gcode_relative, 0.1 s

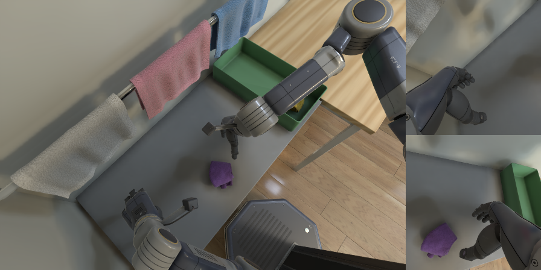R 434 -59 121, -25 25 -93, 78 -52 -35, 79, tips 15 0 124, 21 94 125, 4 94 125, -13 94 122, -28 95 107. L 471 237 124, 0 0 -100, -100 9 0, 74, tips 15 -3 124, 21 -91 125, 4 -92 125, -13 -92 122, -28 -93 108. Camera 315 171 775, 28 -28 -92, -74 -67 -3

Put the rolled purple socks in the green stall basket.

T1 G91 G1 X-1.1 Y8.9 Z-3.6 A0.8 B0.5 C-3.5 S79.0
T2 G91 G1 X0.0 Y0.0 Z0.0 A0.0 B0.0 C0.0 S74.0
